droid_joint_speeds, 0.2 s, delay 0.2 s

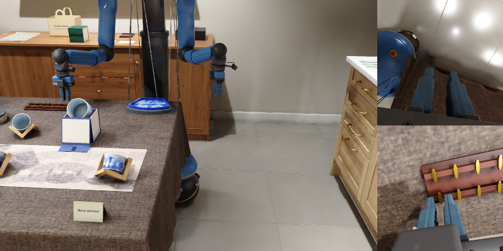R joints 27 3 103 0 -106 -27, 411 -383 830, 0 0 -100, 0 -100 0, 15. L joints 36 -6 117 0 -111 -114, 331 399 858, 0 0 -100, 98 21 0, 22. Torso joints 700. Base. Camera 2149 398 1515, -90 -7 -42, -8 100 0

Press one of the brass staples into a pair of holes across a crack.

[0.00, -0.02, -0.12, 0.00, 0.14, 0.03, 0.84, 0.00, 0.00, 0.00, 0.00, 0.00, 0.00, 0.76, 0.000, 0.000, 0.000, 0.00]
